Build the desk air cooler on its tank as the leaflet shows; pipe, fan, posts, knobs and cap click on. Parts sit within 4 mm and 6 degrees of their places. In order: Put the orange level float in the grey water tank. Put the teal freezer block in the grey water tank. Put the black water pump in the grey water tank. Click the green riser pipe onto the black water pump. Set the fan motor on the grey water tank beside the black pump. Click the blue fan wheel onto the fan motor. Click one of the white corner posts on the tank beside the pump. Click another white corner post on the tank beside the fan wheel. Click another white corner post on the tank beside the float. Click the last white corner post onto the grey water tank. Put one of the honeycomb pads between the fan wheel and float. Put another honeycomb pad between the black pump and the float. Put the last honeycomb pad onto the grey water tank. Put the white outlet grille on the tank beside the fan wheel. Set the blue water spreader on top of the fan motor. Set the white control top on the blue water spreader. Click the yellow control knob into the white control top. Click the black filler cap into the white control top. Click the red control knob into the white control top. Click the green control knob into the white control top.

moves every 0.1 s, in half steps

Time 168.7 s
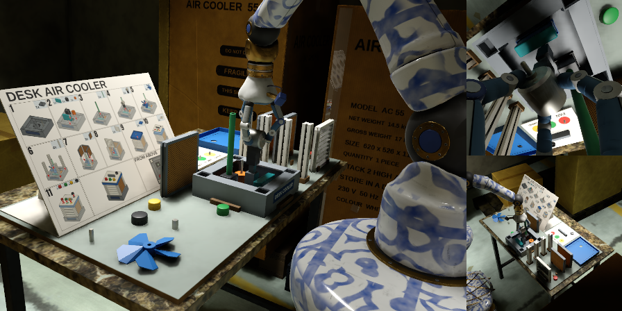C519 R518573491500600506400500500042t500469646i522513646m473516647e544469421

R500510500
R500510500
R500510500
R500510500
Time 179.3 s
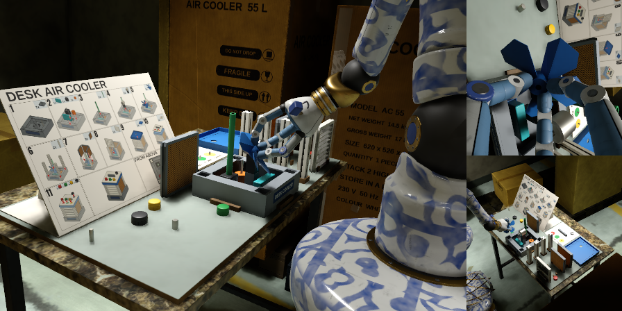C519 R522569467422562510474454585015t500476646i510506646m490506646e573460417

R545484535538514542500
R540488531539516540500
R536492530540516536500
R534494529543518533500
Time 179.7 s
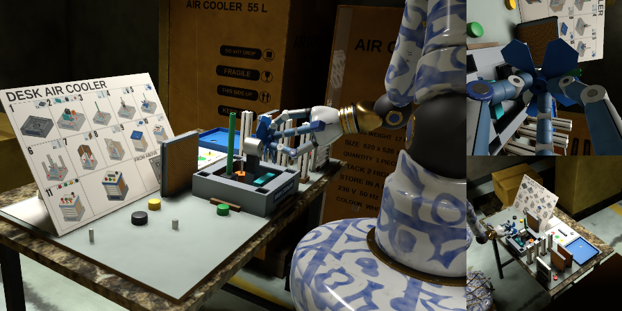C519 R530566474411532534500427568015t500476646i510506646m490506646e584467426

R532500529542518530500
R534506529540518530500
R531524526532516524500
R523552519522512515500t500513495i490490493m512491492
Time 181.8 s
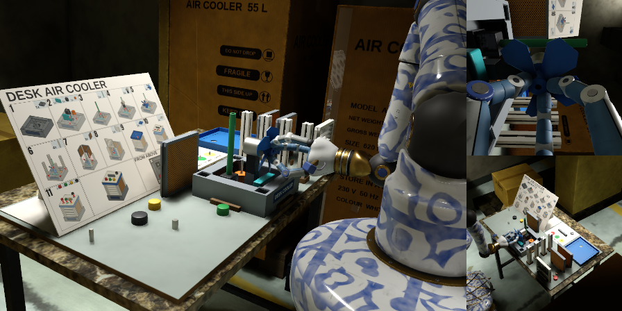C519 R532578485414504550523414546016t500475647i510506646m490506646e594494448

R492498505
hold
Rt500512496i492491495m509493495
Rt500513495i491490494m510492494
Rt500515494i489489492m512491492
Rt500511496i492492495m509493495
Rt500503499i498498499m503498499
Rt500499500i501500500m499500500
Rt500498500i501501500m499501500
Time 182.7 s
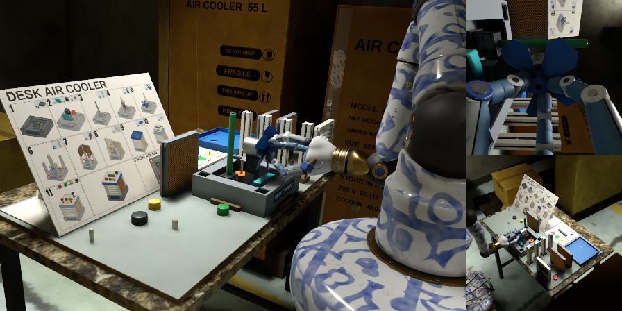C519 R531577486414504550523414546019t500474647i511507646m489507646e594494448

Rt500498500i502501500m498501500
Rt500498500i502501500m498501500
Rt500494500i508504500m492504500
Rt500487500i518510500m482510500
Rt500484499i526513499m474514499
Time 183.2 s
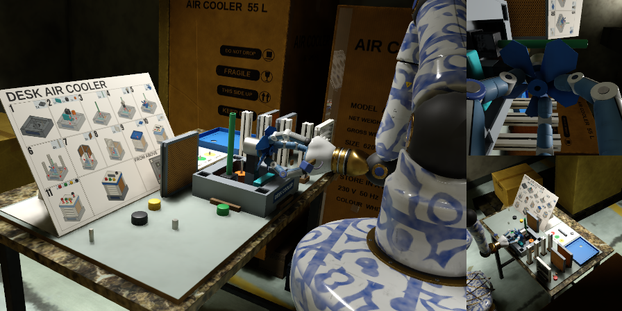C519 R531577486414504550523414546041t500464647i522514646m480513645e594494448

Rt500487500i527514499m471515499
Rt500495500i522511498m476512498
Rt500501500i507503500m493504500
R500500500t500503500i495497502m505498502
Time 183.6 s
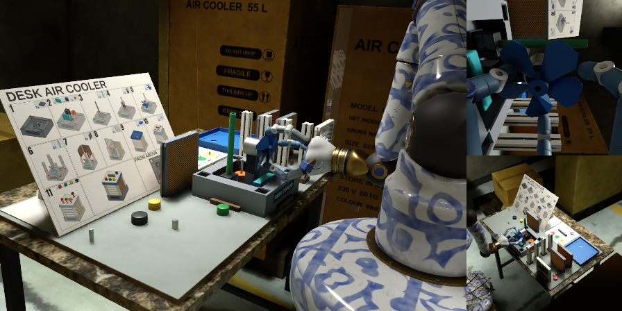C519 R531577486414504550523414546080t500457647i544525645m456525645e594494448

Rt500503500i492496502m509495502
Rt500502500i493497501
Ri495497500
Ri496497500m503498500
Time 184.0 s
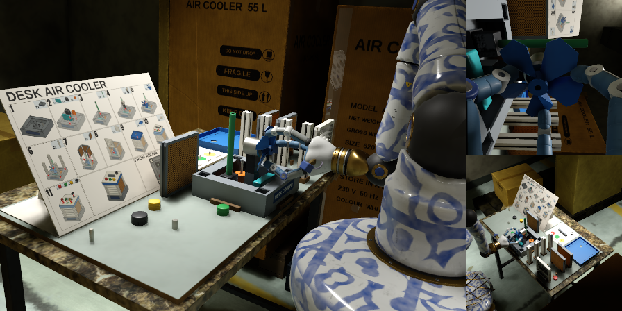C519 R531577486414504551523414545067t500459647i536521647m463522646e594494448

Ri499499500m503498500
R503500497
R519496488
R535488479498500499500
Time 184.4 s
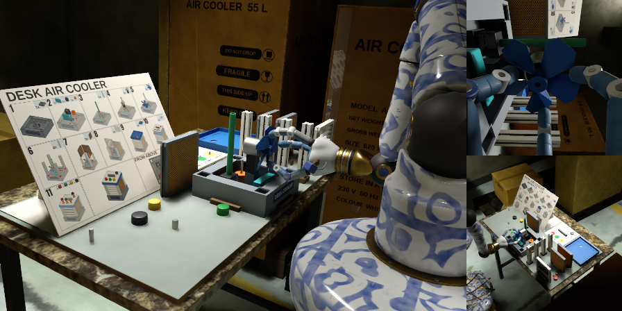C519 R534577484414504551523414546065t500459647i535521647m466520646e595493448

R531466484493496495500m499500500
R517448494487492489500
R505454504475486480500
R502468513465482474500
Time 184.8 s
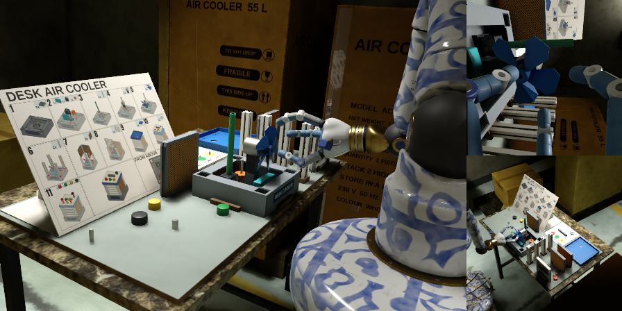C519 R537568483411520542510420559065t500459647i535521647m465520646e592479437

R502478518460482469500
R501482520461482467500
R501484522462484465500
R499486525462484463500
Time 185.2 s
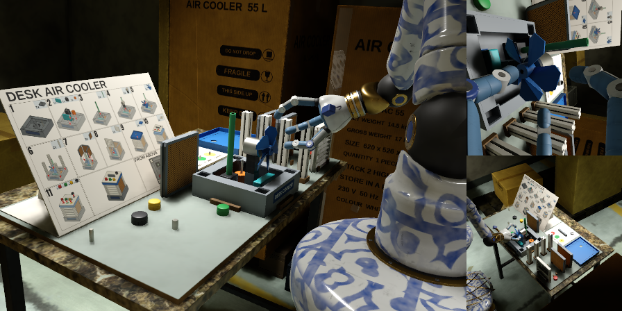C519 R538565487416551520483441579065t500459647i535520647m465520646e583468427

R500486528463486461500
R502488530466488458500
R499488532470490453500
R500488536475492451500
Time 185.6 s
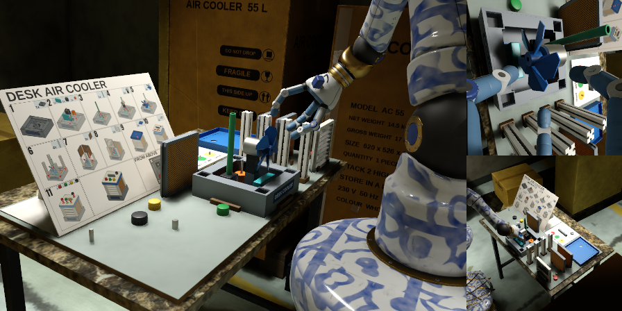C519 R538563494436577498461470587065t500459647i535521647m465520646e573467427

R500490540481494448500
R499492544488496447500
R499490551496498445500
R500490558505500446500
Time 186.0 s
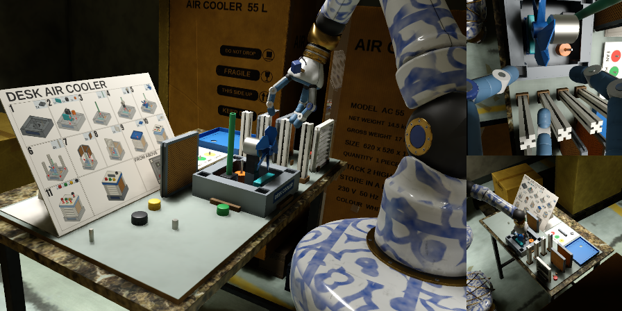C519 R539561504471595491452494587065t500459647i535521647m465520646e561472432

R502490571512502449500
R503492584516500455500
R507498586511500470500
R508506577505500485500
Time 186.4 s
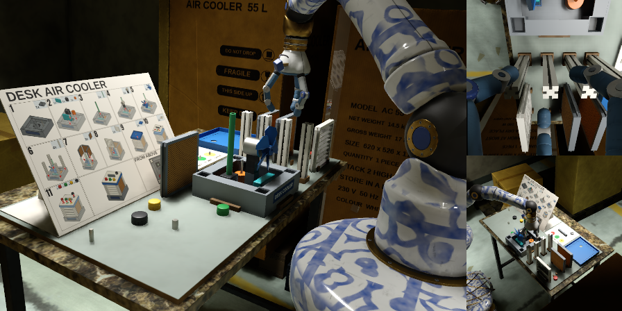C519 R541560522499600499451500587065t500459647i535521647m465520646e551483440

R507520550
R503530520
R501520504502500501500
hold
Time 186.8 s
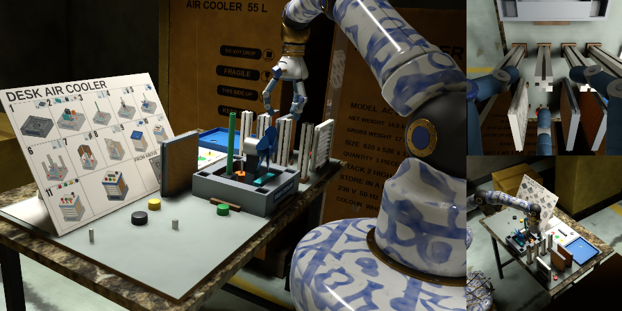C519 R542564527500600500451500587065t500459647i535521647m465520646e551491446

hold
R500500500
R500506500t500504500i497498500m503499500
R500530500t500505500i496497500m504498500
R502554501t500505500i496497500m504498500
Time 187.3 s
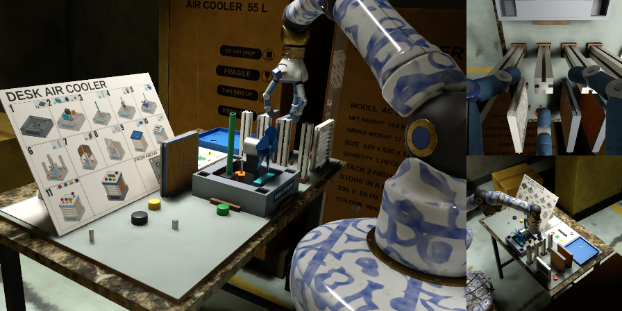C519 R542567527500600500451499587060t500462647i533519647m467519646e550492446

R502572501t500505500i496497500m504498500
R500580500t500505500i496498500m504498500
R500578500t500505500i496498500m504498500
R500568500t500505500i496498500m504498500
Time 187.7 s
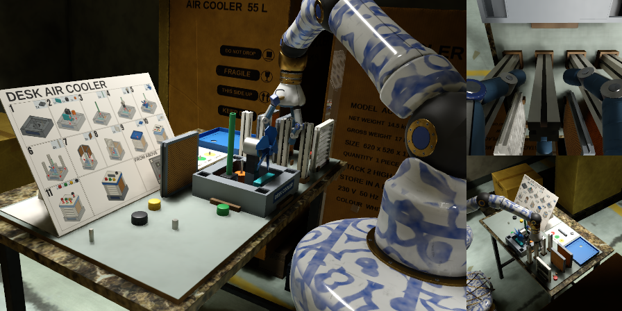C519 R542583527500600500451500587049t500468647i528516647m471517646e549497448

R501548498t500505500i496498500m504498500
R501530498t500505500i496498500m504498500
R500514500t500505500i496498500m504498500
R500504500t500505500i496498500m504498500
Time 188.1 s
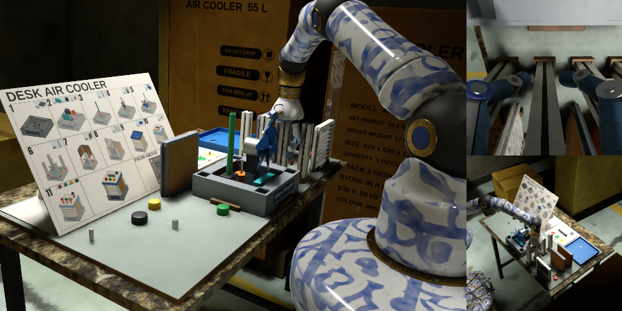C519 R542591527500600500451500587038t500475647i524514647m476514646e549500450

Rt500505500i496498500m504498500
Rt500505500i496497500m504497500
Rt500505500i496497500m504497500
Rt500503500i496497500m504497500
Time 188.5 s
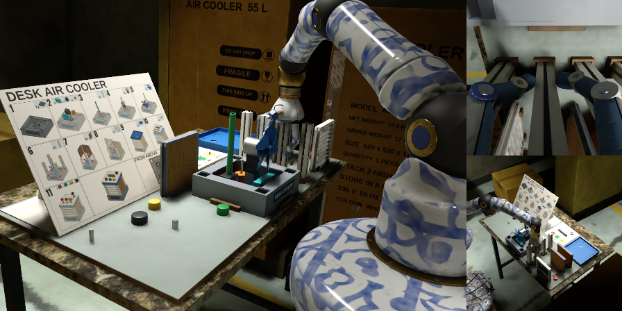C519 R542591527500600500451499587027t500480647i520512647m480511646e549499450

Rt500500499i500500499m504498500
Rt500507497i492495496m506496497
Rt500516493i481489490m517491491
Rt500522489i474485484m524487485
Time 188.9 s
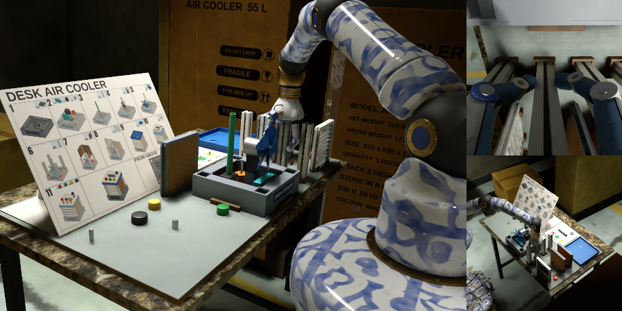C519 R542591527500600500451499587025t500481646i519511646m482510646e549499450

Rt500517492i479487488m519490489
Ri480486488
R500492500
R500468500
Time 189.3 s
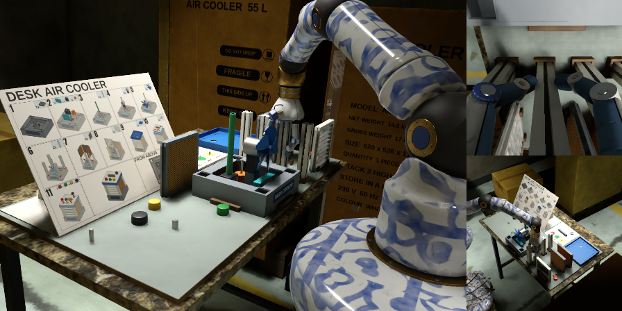C519 R542590527500600500451499587022t500483646i518512646m484510646e549499450

R500438500
R498408499
R497386497t500518490i477484485m521489487
R492374493t500520489i475482483m523487485
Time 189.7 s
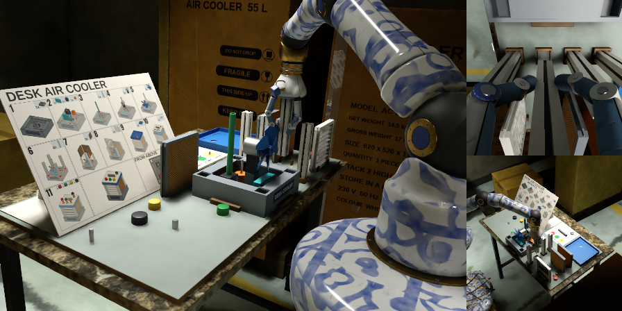C519 R542572527499600501451499587022t500483646i518512646m484509646e550492446

R485374488t500522488i472481481m526486483
R470388476m525486483
R454408464
R429432444
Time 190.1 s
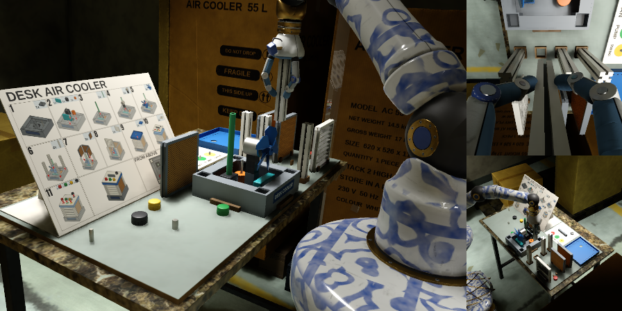C519 R535547522499600501451499587022t500483646i518511646m484509645e549485440

R409454428e458456440
R400464419499500502500
R398466418i473480480
R400464419
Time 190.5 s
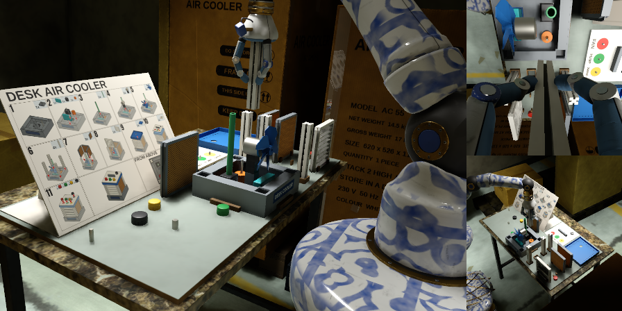C519 R514538505499600501451498587022t500483646i518511646m484509645e541475427

R402466424t500519490i477482484m522489487
R409474428t500517491i479483486m519490489
R423494438t500516492i481484488m517491490
R446544457499500502500
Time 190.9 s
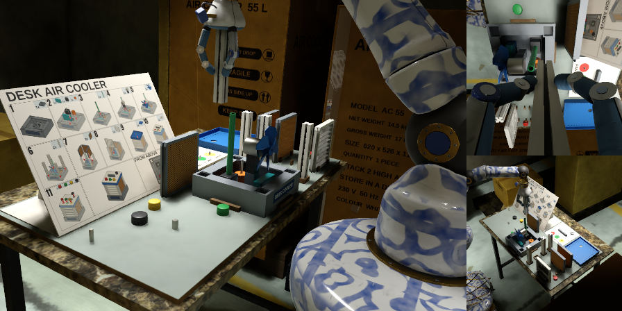C519 R494534490499600501451499587022t500483646i518511646m484510645e535472418

R467594475
R481620487t500517491i479484486m518490489
R489624490t500520490i476482484m521488487
R496610494t500522488i474481482m524487485
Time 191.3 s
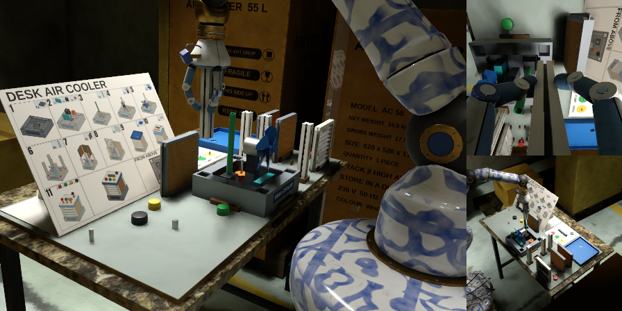C519 R489557486499600501451499587022t500483646i519511646m484509645e531474417

R499594497t500523487i473480480m525486483
R500570500
R502548501m524486484
R502524501
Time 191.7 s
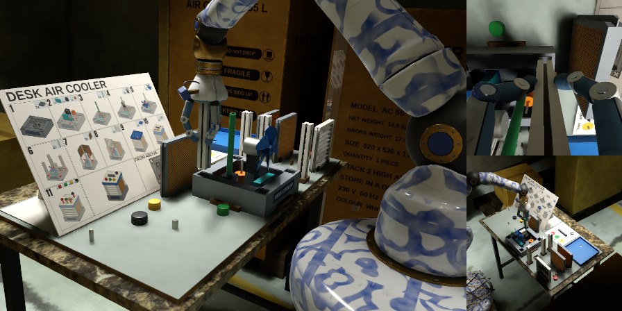C519 R489574485498600501451499587022t500483646i518511646m485509645e528478420

Rt501520490i476482484m520488488
Rt501516492i480484488m516491491
Rt501516492
Rt501516492
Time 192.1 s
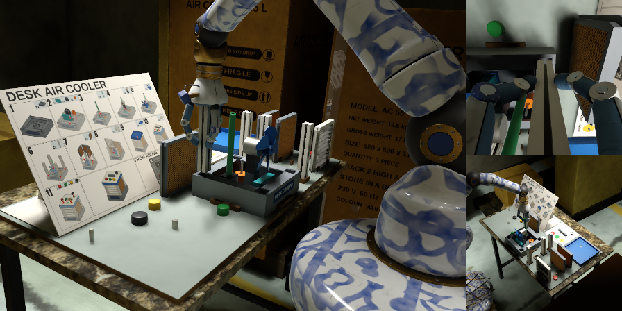C519 R489575485498600501451498587022t500482646i519511646m485509645e528478420

Rt501516492i480484487
R500500500
R501504503497502501500
R501508503
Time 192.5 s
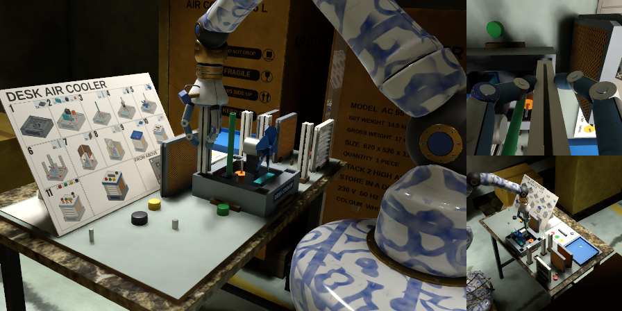C519 R489575486498600500452499588022t500482646i519510646m485509645e528479421

R501510503
R500510500
R500510500
R500512500
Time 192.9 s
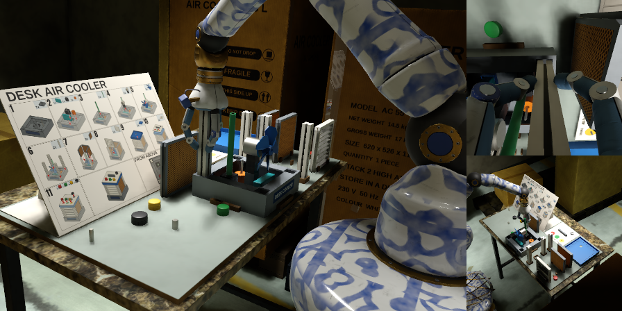C519 R489578486498600500452499588022t500482646i519510646m485510645e528480421

R501512498
R500510500
R500510500t501517492m515491492
R500510500
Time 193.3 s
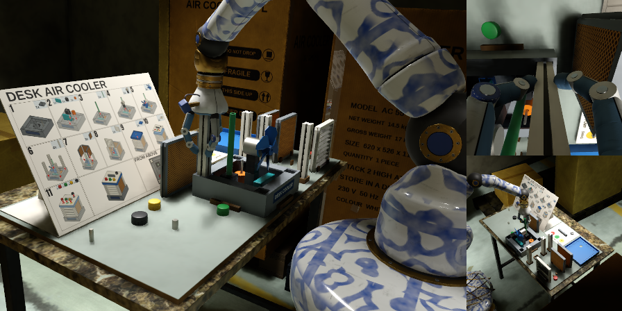C519 R489580486498600500452499588022t500482646i519510646m485510645e527481422

R500510500
R500510500
R500510500
R500510500
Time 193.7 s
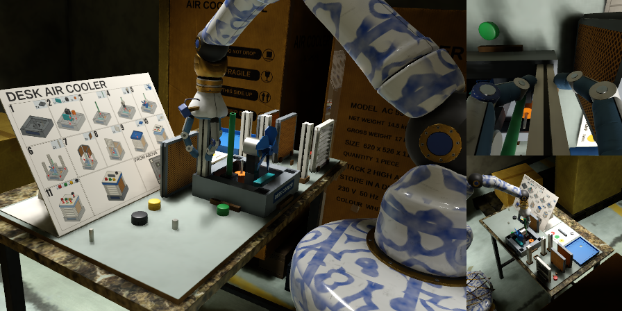C519 R489583486498600500452499588022t500482646i519510646m484509646e527482423

R500510500t501517491i479484486
R500510500
R500514500t501518491i478483486m516490491
R500518500t501521489i475482483m518488488
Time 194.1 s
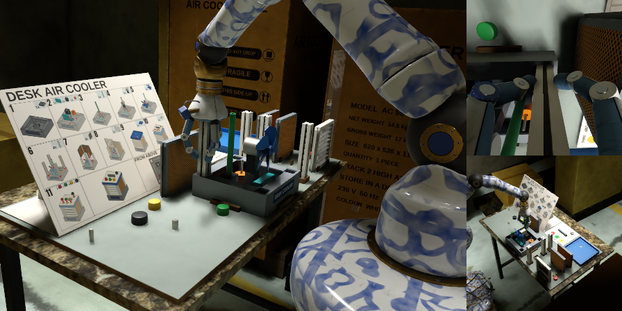C519 R489584486497600500452499588022t500482646i519510646m485509645e526482423

R500522500t501523488i473481481m521487487
R500524500t500523487i471484481m525486483
R501528498
R500530500i472484482
hold
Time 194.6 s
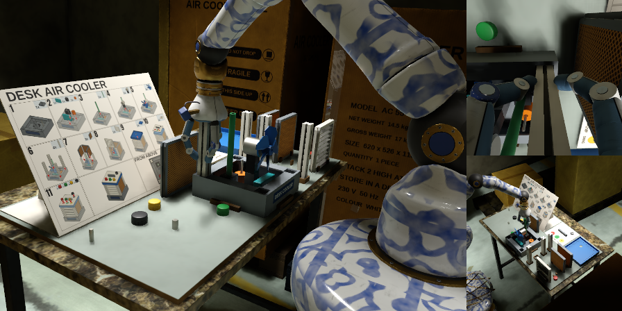C519 R489584486498600500452499588021t500483646i518511646m485509644e526483423

hold
R500514500t500514494i482489491m515491492
R501502498t500502499i497498499m503498499
R501500498t500499500i501500500m499500500
Rt500499500
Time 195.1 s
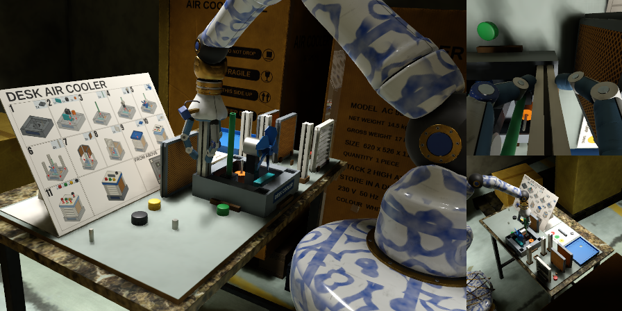C519 R489584486498600500452499588025t500481646i520512646m483510645e526482423

R500502500t500499499i501500499m499500499
Rt500498499i501501499m499501499
Rt500491500i506503500m493504500
R501496498t500487500i509505500m489506501
R500472500t500491501i506503501m491504502
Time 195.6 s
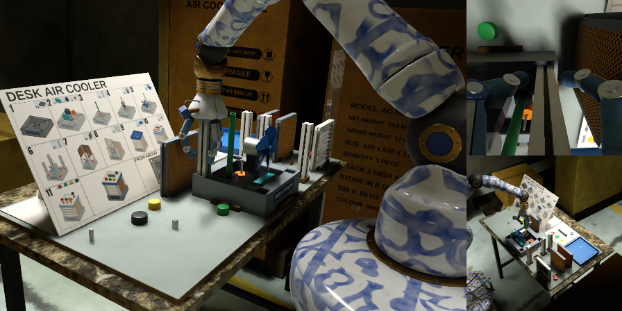C519 R489583486498600500452499588040t500472646i525515646m477514645e526482423

R500442500
R500416500
R500404500
R500412500
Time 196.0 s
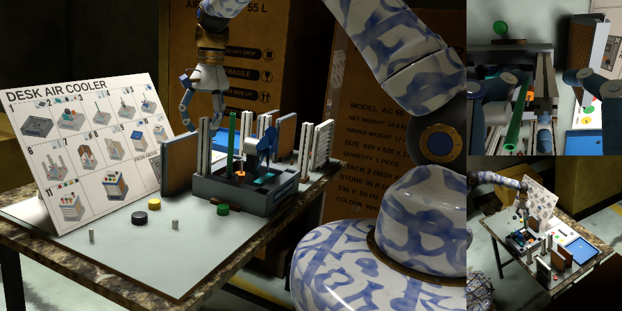C519 R489565486497600500452499588048t500468647i528516647m473515646e530476419

R499432502
R499462502498500499500
hold
hold
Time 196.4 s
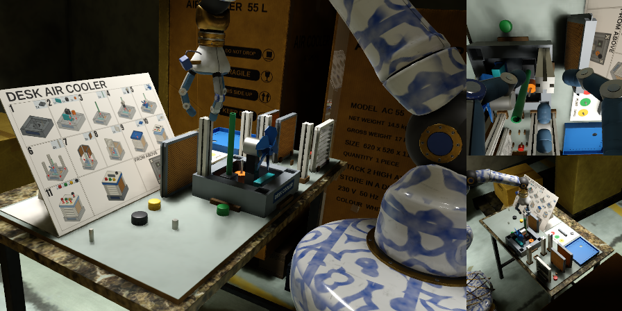C519 R489558486498600499452500588048t500468647i528516647m473515647e532474418

hold
R522482510t500497500i502501500m497502500
R547466523t500492500i507504500m492505500
R579472540t500492500i507504500e527488508
